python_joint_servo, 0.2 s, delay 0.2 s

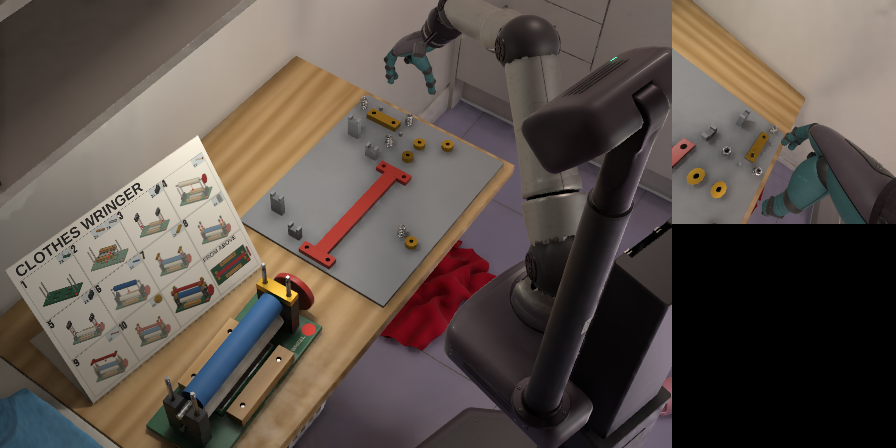R joints 28 57 3 62 24 44 -59, 670 -235 129, -15 -4 -99, 95 28 -16, 82, tips 15 -1 125, 23 95 126, 7 95 125, -10 40 66, -21 39 60. Torso joints 710. Base. Camera -411 837 1534, 49 -39 -78, -62 -78 0
arm.servo_j([0.497, 0.989, 0.053, 1.076, 0.424, 0.759, -1.023])
arm.gripper.move(0.082)
arm.move_thumb(0.015, -0.001, 0.125)
arm.move_index(0.023, 0.095, 0.126)
arm.move_middle(0.007, 0.095, 0.125)
arm.move_ring(-0.010, 0.040, 0.066)
arm.move_little(-0.021, 0.039, 0.060)
torso.move(0.710)
base.move(0.000, 0.000, 0.000)

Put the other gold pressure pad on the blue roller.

arm.servo_j([0.512, 1.091, 0.083, 1.074, 0.433, 0.664, -1.072])
arm.gripper.move(0.081)
arm.move_index(0.023, 0.094, 0.126)
